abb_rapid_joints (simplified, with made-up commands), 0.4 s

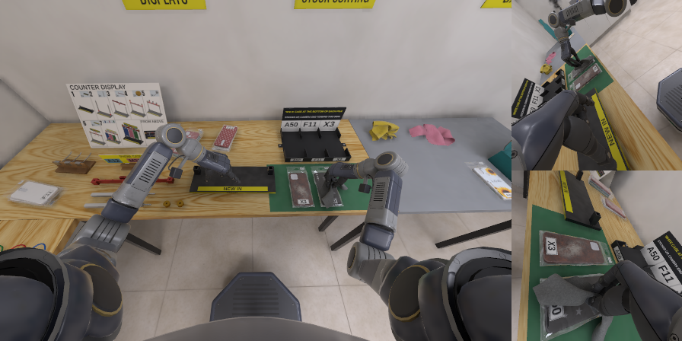R joints 39 29 -14 75 43 -93 -72, 499 -319 33, 0 0 -100, 63 78 0, 0, tips 15 40 125, 22 52 126, 4 51 126, -13 47 121, -28 49 110. L joints 43 49 -63 88 78 -90 -58, 460 124 121, 0 0 -100, 0 100 0, 72, tips 15 12 123, 16 -106 124, 6 -43 74, -10 -40 66, -21 -39 60. Torso joints 603. Base. Head 0 53. Camera 107 0 656, 60 0 -80, 0 -100 0
T_ROB_R: MoveAbsJ [38.9,29.2,-13.5,74.9,42.7,-92.9,-71.5], v10, fine, tool0;
T_ROB_R: g_MoveTo 0.0;
T_ROB_R: Set_thumb [14.9,39.9,125.0];
T_ROB_R: Set_index [22.5,52.4,126.3];
T_ROB_R: Set_middle [3.7,51.3,125.7];
T_ROB_R: Set_ring [-12.6,46.8,121.4];
T_ROB_R: Set_little [-27.9,48.7,109.6];
T_ROB_L: MoveAbsJ [43.5,49.3,-63.2,87.8,77.9,-89.7,-57.9], v10, fine, tool0;
T_ROB_L: g_MoveTo 71.9;
T_ROB_L: Set_thumb [14.6,12.4,122.5];
T_ROB_L: Set_index [15.6,-105.8,123.7];
T_ROB_L: Set_middle [6.0,-43.2,74.0];
T_ROB_L: Set_ring [-9.8,-40.2,65.9];
T_ROB_L: Set_little [-21.4,-38.6,60.0];
Set_torso [603.0];
Set_base [0.0,0.0,0.0];
Set_head [-0.1,52.9];

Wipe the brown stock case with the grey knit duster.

T_ROB_R: MoveAbsJ [35.0,36.6,-13.5,63.8,43.5,-88.0,-71.5], v150, fine, tool0;
T_ROB_R: g_MoveTo 0.5;
T_ROB_R: Set_thumb [19.0,73.9,108.2];
T_ROB_R: Set_index [18.8,32.1,117.1];
T_ROB_R: Set_middle [4.6,42.6,121.3];
T_ROB_R: Set_ring [-12.6,46.7,121.2];
T_ROB_R: Set_little [-27.8,49.2,109.6];
T_ROB_L: MoveAbsJ [43.5,49.3,-63.2,87.9,78.0,-89.7,-57.8], v10, fine, tool0;
T_ROB_L: g_MoveTo 72.2;
T_ROB_L: Set_thumb [14.7,12.4,122.5];
T_ROB_L: Set_index [15.6,-106.8,123.4];
T_ROB_L: Set_middle [6.0,-43.7,73.2];
T_ROB_L: Set_little [-21.2,-38.6,60.1];
Set_base [0.2,0.2,0.0];
Set_head [0.1,52.9];
